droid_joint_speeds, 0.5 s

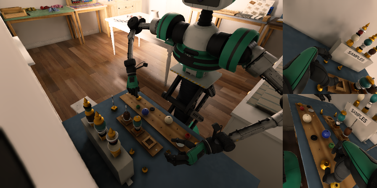R joints 37 86 -69 128 85 -26 -8, 315 -188 47, -16 21 -96, 72 69 4, 29, tips 16 16 107, 16 78 107, 6 43 74, -10 40 66, -21 39 60. L joints 2 72 -31 108 46 8 92, 485 229 112, 32 -89 -33, -94 -34 1, 64, tips 15 -7 125, 24 -86 126, 6 -86 125, -10 -40 66, -21 -39 60. Torso joints 294. Base. Camera 797 381 702, -50 -56 -66, -75 66 1

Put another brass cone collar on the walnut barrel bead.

[-0.09, -0.16, -0.07, -0.19, -0.06, 0.07, -0.09, 0.77, 0.002, 0.015, -0.002, 0.002, -0.013, -0.002, 0.000, 0.000, -0.004, 0.000, 0.000, -0.003, 0.000, 0.000, -0.004, 0.00, 0.00, 0.00, 0.00, 0.00, 0.00, 0.00, 0.34, 0.000, 0.000, 0.000, 0.000, 0.000, 0.000, 0.000, 0.000, 0.000, 0.000, 0.000, 0.000, 0.000, 0.000, 0.000, 0.000, 0.000, 0.000, 0.000]
